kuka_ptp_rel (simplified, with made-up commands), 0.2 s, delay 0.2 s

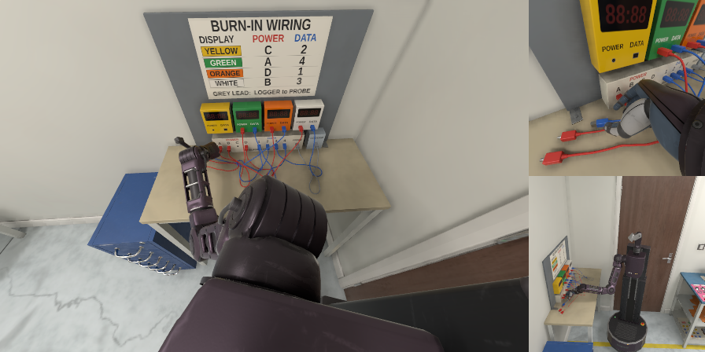R joints 30 1 56 92 -45 -60 78, 422 -558 74, 54 -35 -77, -54 -84 0, 15, tips 12 20 104, 12 59 105, 5 37 62, -9 34 55, -18 33 50. Torso joints 695. Base. Head -78 52. Camera 66 -76 609, 13 -60 -79, -98 -21 0

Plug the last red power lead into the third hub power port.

PTP_REL {A1 -1.50, A2 3.48, A3 -1.37, A4 -4.69, A5 8.85, A6 3.14, A7 -5.66}
GRIP(15.1)
